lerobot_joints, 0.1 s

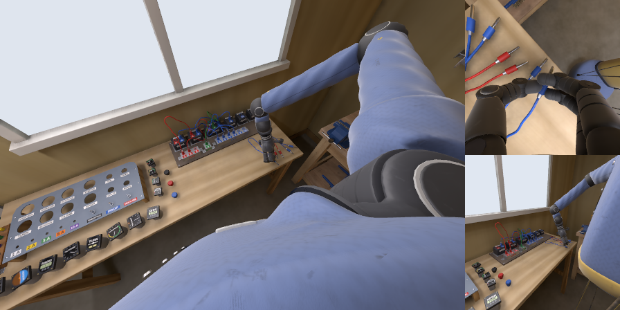R joints 91 53 -132 113 -72 -9 10, 497 -462 51, -27 -24 -93, -75 66 5, 0, tips 0 -12 158, 15 0 158, -15 14 161. Torso joints 917. Base. Head -24 57. Camera 123 -37 870, 50 -22 -84, -40 -92 0
{"j1.pos": 91.0, "j2.pos": 53.0, "j3.pos": -131.7, "j4.pos": 112.8, "j5.pos": -72.1, "j6.pos": -8.8, "j7.pos": 9.6, "grip.pos": 0, "thumb_x.pos": 0.0, "thumb_y.pos": -12.3, "thumb_z.pos": 158.3, "index_x.pos": 15.2, "index_y.pos": 0.3, "index_z.pos": 157.6, "middle_x.pos": -15.2, "middle_y.pos": 14.1, "middle_z.pos": 160.5, "t1.pos": 917.2, "forward.pos": 0.0, "left.pos": 0.0, "turn_left.pos": 0.0, "pan.pos": -23.5, "tilt.pos": 56.6}

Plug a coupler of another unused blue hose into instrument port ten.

{"j1.pos": 95.8, "j2.pos": 56.9, "j3.pos": -130.2, "j4.pos": 115.6, "j5.pos": -71.0, "j6.pos": -9.9, "j7.pos": 6.3, "grip.pos": 0, "thumb_x.pos": 0.0, "thumb_y.pos": -5.3, "thumb_z.pos": 154.2, "index_x.pos": 15.2, "index_y.pos": -1.7, "index_z.pos": 156.6, "middle_x.pos": -15.2, "middle_y.pos": 5.1, "middle_z.pos": 156.5, "t1.pos": 918.2, "forward.pos": 0.0, "left.pos": 0.1, "turn_left.pos": 0.0, "pan.pos": -23.4, "tilt.pos": 56.6}
